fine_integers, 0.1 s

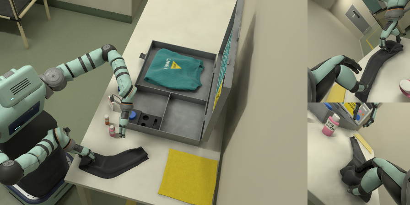R 491 58 17, 16 6 -99, 93 34 17, 43, tips 13 12 104, 18 67 105, 3 67 105. L 575 231 115, 12 -18 -98, -52 82 -22, 35, tips 12 -15 104, 18 -63 106, 3 -63 105. Base. Camera 1115 -412 1426, -31 53 -79, 82 57 6
49126,5783,1717,17424,24875,2072,4263,1257,1189,10447,1799,6714,10531,346,6710,10508,57548,23132,11490,-8565,29430,-3239,3499,1236,-1549,10434,1795,-6316,10551,349,-6300,10506,0,0,0

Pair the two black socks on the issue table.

49342,5838,1760,17408,24834,2283,3810,1238,1465,10461,1801,6460,10529,344,6669,10508,57582,23138,11457,-8562,29427,-3240,3499,1249,-1523,10435,1792,-6344,10548,352,-6307,10502,-21,-3,1
